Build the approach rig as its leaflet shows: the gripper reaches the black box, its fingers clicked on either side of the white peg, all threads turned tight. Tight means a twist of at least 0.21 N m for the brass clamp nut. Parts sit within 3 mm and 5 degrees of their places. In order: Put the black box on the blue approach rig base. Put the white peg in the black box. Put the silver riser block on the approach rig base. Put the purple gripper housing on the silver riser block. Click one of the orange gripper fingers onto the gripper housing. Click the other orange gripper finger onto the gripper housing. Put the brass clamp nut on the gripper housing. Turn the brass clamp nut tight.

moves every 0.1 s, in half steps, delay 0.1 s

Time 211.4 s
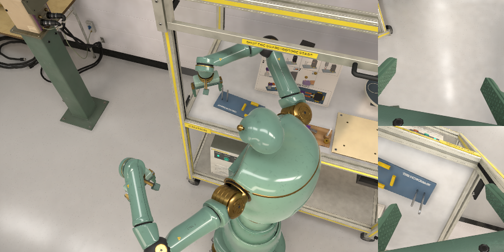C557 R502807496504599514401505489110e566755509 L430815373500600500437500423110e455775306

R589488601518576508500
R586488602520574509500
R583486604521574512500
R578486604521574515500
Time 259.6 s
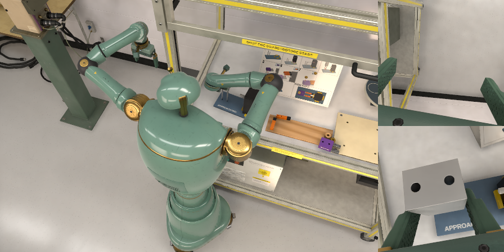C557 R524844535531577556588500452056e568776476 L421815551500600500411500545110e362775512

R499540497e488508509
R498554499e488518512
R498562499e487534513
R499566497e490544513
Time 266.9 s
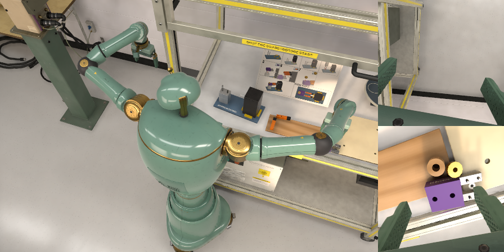C557 R652864462500600500589500455082e607790409 L421815551500600500410500545110e362775512

hold
R496514491
R491530481
R490544473
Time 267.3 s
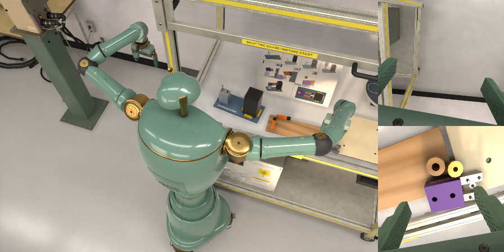C557 R651866461500600500589500455082e607790408 L421815551500600500411500545110e362775512

R488552472
R492552479
R496546491
R499534497
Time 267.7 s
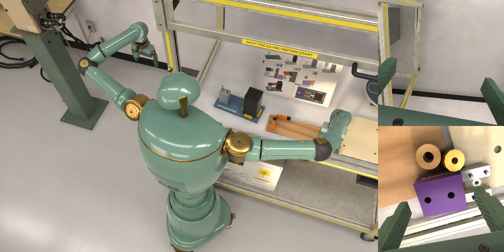C557 R649877456500600500589500455082e607794404 L421815551500600500410500545110e362776512

R498522499
R498510499
R500502500
hold
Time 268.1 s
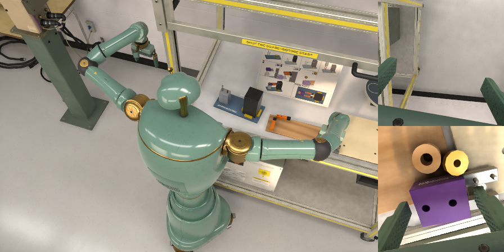C557 R649881456500600500589500455082e607796406 L421815551500600500410500545110e362776512

R500500500500500500469
hold
hold
hold
hold
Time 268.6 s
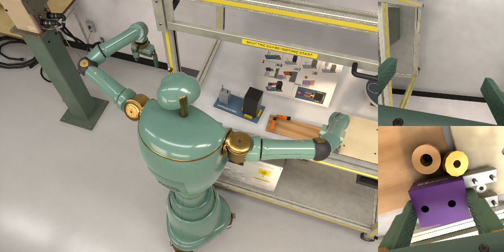C557 R649881456500600500589500455062e607796406 L421815551500600500410500545110e362776512

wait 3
R493466491
R487432487
R467402504
R446390524
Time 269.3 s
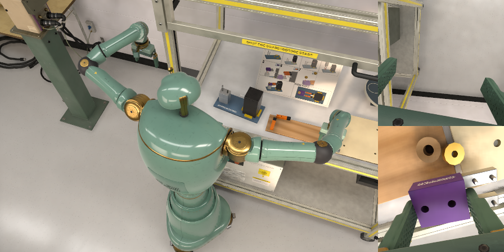C557 R647872455500600500589500455062e607794401 L421815551500600500411500545110e362776512

R438386538
R434390545
R427398550
R417406554500502500500e499462525
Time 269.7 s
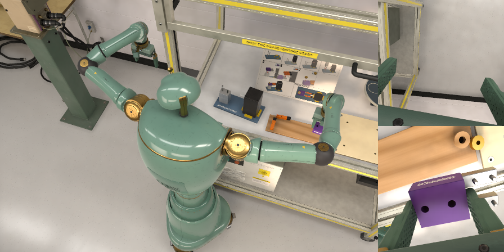C557 R631846465500600500589500455062e606787398 L421815551500600500410500545110e362775512

R406426561
R398446567
R392468573499500502500
R388486576
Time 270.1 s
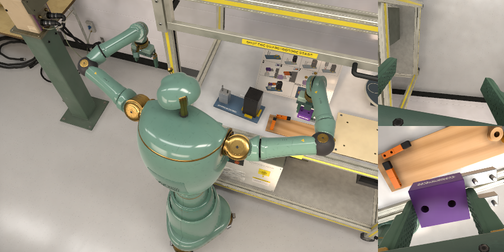C557 R614835477501600500589499454062e606781404 L421815551500600500411500545110e362776512

R385496576
R386496575502502501500
R384496575
R384496575e473482598
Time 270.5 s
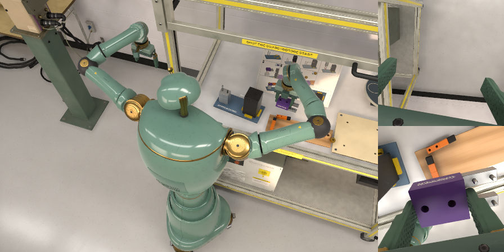C557 R590834493500600499588500452062e605777421 L421815551500600500411500545110e362776512

R386498575
R386498575
R385496576502500501500
R384496575
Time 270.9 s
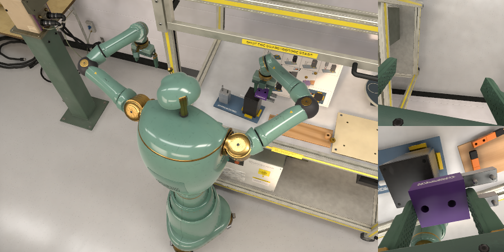C557 R566835510500600499588499452062e598775442 L421815551500600500411500545110e362776512

R385496574
R387500573502502501500
R401514565
R417532554502500501500
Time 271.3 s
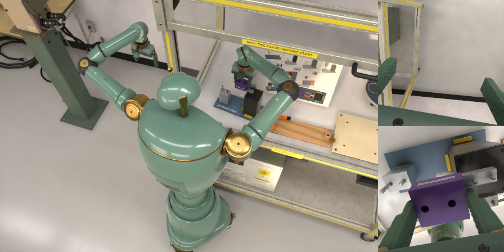C557 R543835526500600499587499451062e583775463 L421815551500600500410500545110e362776512

R452544530
R483544509
R500526500
hold
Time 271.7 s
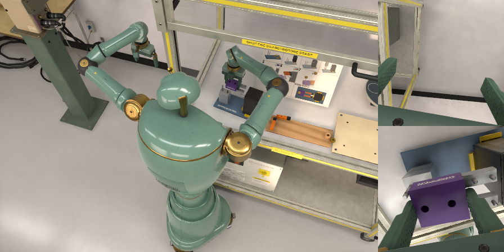C557 R534844531500600499587500452062e574780472 L421815551500600500411500545110e362776512

R498498499
hold
R497498501
R484500507
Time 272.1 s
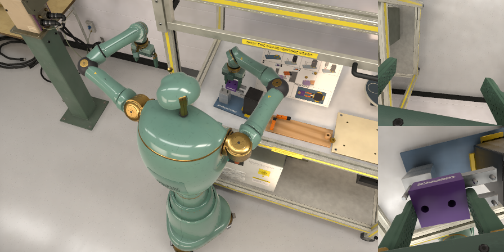C557 R534845531500600500588500452062e574781472 L421815551500600500410500545110e362776512

R470502512
R463504515501500498500
R463504515
R473502510501500498500
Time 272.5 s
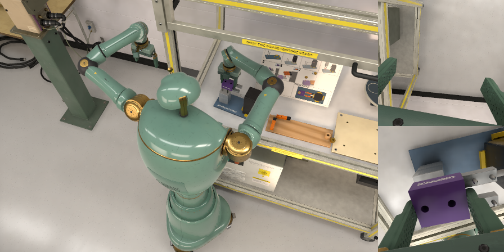C557 R528846534500600500588500452062e570782476 L421815551500600500410500545110e362776512

R484502507
R494506503
R498512499
R499514497
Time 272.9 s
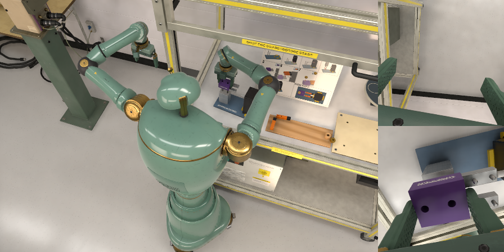C557 R525847536501600500588499452062e566783478 L421815551500600500411500545110e362776512

R499514497
hold
hold
hold
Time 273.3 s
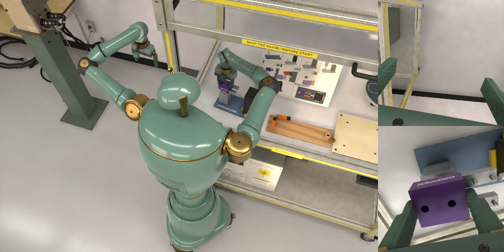C557 R525850536501600500588499452062e566785478 L421815551500600500411500545110e362776512

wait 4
R498510499
R498524499
R498536499
R498540499
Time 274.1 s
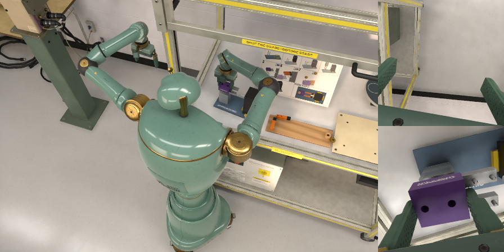C557 R525854536501600500587499451062e566786478 L421815551500600500411500545110e362776512

R497534498
R497520498
hold
hold
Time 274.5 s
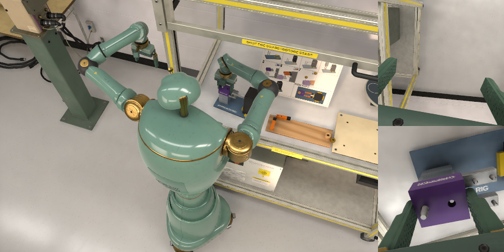C557 R525860536501600500587499452062e566790479 L421815551500600500411500545110e362776512

hold
R497502498
R497504498
hold
hold
R498498499
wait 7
R498498499500500500520
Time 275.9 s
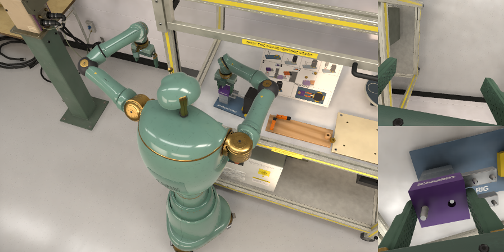C557 R525860536501600500588499452062e566791479 L421815551500600500411500545110e362776512

hold
R501500498
hold
hold
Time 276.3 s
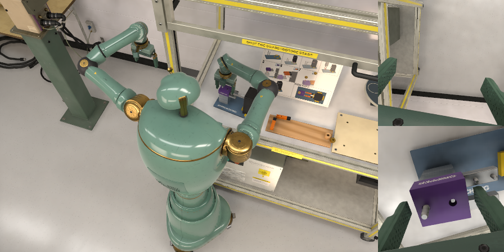C557 R525860536501600500588499452082e566791479 L421815551500600500410500545110e362776512

hold
hold
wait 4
R501468498
R502432497
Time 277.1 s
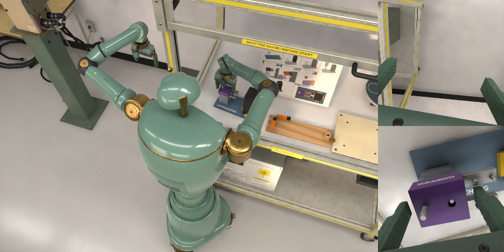C557 R525860536501600500588499452082e566791479 L421815551500600500410500545110e362776512

R513404489
R529400478500500500460
R562422458500498500460
R592456438500498500460
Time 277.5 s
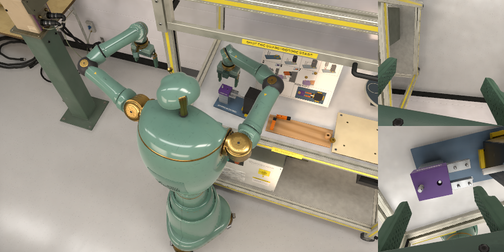C557 R530840532501600501588500452082e570780475 L420815551500600500410500545110e362776512

R604482429
R608494427497498501500
R608498427
R606500426498498499460
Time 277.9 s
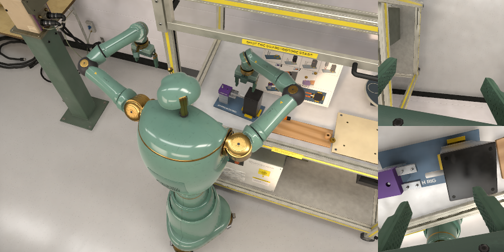C557 R552836517500600501588500453064e587775459 L421815551500600500411500545110e362776512

R605508427498498499485
R604518429
R592550438
R574580449
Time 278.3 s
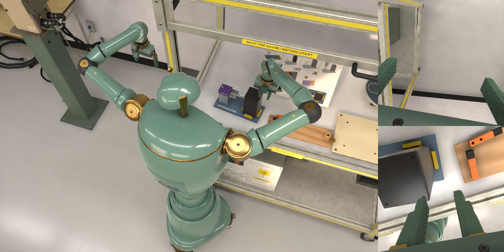C557 R576841501500600501589501454034e602779434 L421815551500600500411500545110e362776512

R562602458
R551606465500498500500
R540590472
R528564480
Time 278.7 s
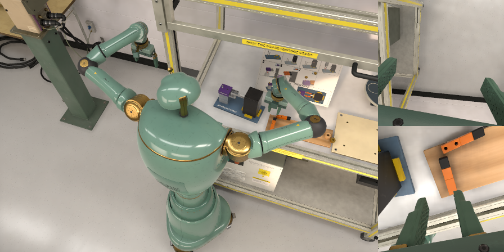C557 R586860494500600500589500455034e605787427 L421815551500600500410500545110e362776512

R513532489
hold
R500500500
hold
R502498501500504500496
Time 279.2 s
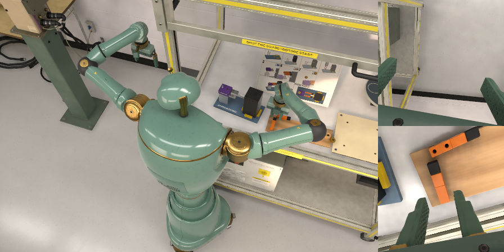C557 R588867492500600500589500455034e606791425 L421815551500600500411500545110e362776512

R509498505500524500500
R517498510500548500500
R525498517500572500500
R530500520500590500500
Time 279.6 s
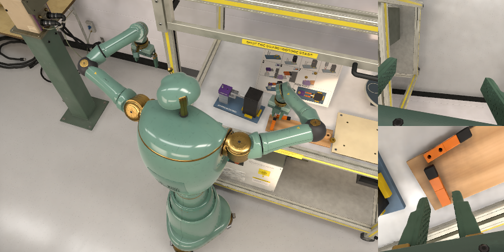C557 R591866493500600500580500440030e606792425 L421815551500600500411500545110e362776512

R533500522500596500500e497506512
R533500522500596500500e496504514
R533498522500596500500e496508514
R534498520500594500500e495508516
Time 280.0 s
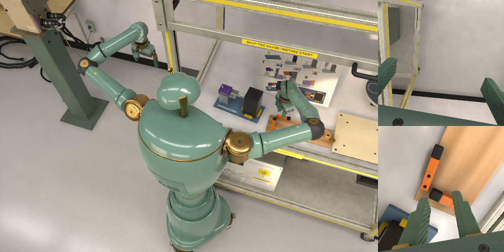C557 R598867498500600500522500403030e605793428 L421815551500600500411500545110e362776512

R528500516500574500500
R518500513500552500500
R510500506500528500500
hold
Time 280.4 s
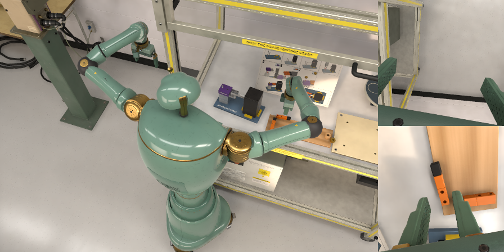C557 R604867501500600500466500406030e604795432 L421815551500600500410500545110e362775512

R500498500501502498500
R498498499
hold
R498502499500498500500
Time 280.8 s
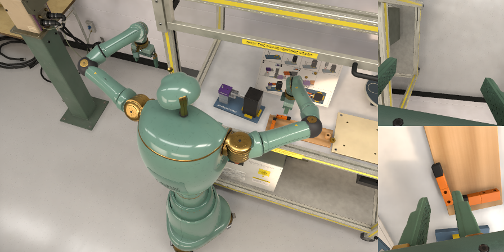C557 R604866502500600500462500408030e604795432 L421815551500600500410500545110e362775512

R493516500500494500500
R485532503500490500500
R477546503500488500500
R476554505500488500500
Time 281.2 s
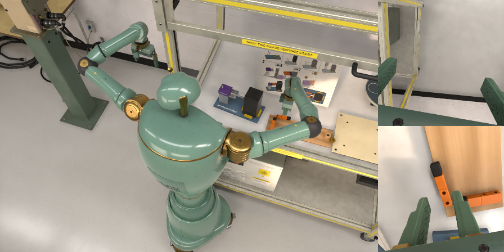C557 R602870502500600500465500406030e604797432 L421815551500600500410500545110e362775512

R485552503502490501500
R493544500
R497534498
R498522499500500500500
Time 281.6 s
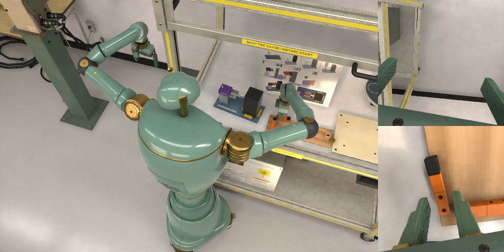C557 R599881503500600500472500404030e603802435 L421815551500600500411500545110e362775512

R500510500
hold
hold
R500498500500500500477
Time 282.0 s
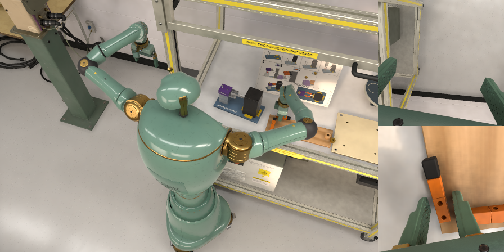C557 R599884503500600500472500404030e602804435 L421815551500600500411500545110e362775512

R500500500
hold
hold
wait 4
R500470504
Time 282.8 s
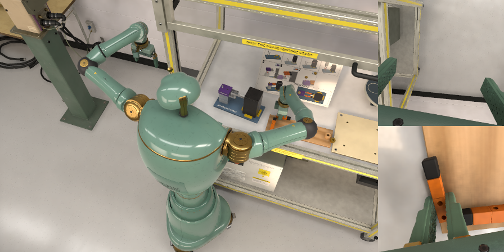C557 R599884503500600500472500404013e602804435 L421815551500600500410500545110e362775512

R500442516
R497442556500502500500
R492460597500506500500
R482468617498508499500
